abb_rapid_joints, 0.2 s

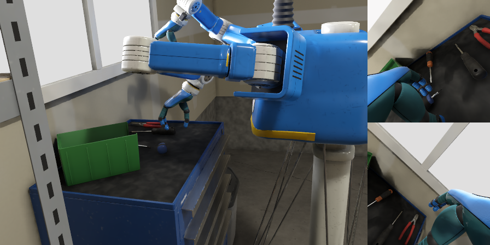R joints 85 61 -44 121 -103 103 -107, 498 -112 319, 0 0 -100, 100 0 0, 96, tips 15 -12 123, 21 106 124, 4 106 125. L joints 94 37 -89 130 61 -100 136, 425 19 81, 0 0 -100, -92 -39 0, 55, tips 15 -12 125, 21 -82 125, 4 -82 125. Torso joints 688. Camera -3 1090 461, 33 -89 -31, -94 -33 -7
T_ROB_R: MoveAbsJ [85.4,61.3,-43.5,121.3,-103.2,103.5,-106.9], vmax, fine, tool0;
T_ROB_R: g_MoveTo 96.0;
T_ROB_R: Set_thumb [15.0,-12.0,123.1];
T_ROB_R: Set_index [21.2,105.6,124.3];
T_ROB_R: Set_middle [4.0,106.3,125.3];
T_ROB_L: MoveAbsJ [93.5,36.8,-89.4,129.8,61.4,-100.0,135.7], vmax, fine, tool0;
T_ROB_L: g_MoveTo 55.3;
T_ROB_L: Set_thumb [15.0,-11.9,124.5];
T_ROB_L: Set_index [21.0,-82.2,125.4];
T_ROB_L: Set_middle [4.2,-82.1,125.2];
Set_torso [688.2];

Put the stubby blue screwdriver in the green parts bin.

T_ROB_L: g_MoveTo 55.4;
T_ROB_L: Set_thumb [15.1,-11.5,124.5];
T_ROB_L: Set_index [21.0,-82.5,125.4];
T_ROB_L: Set_middle [4.2,-81.8,125.4];
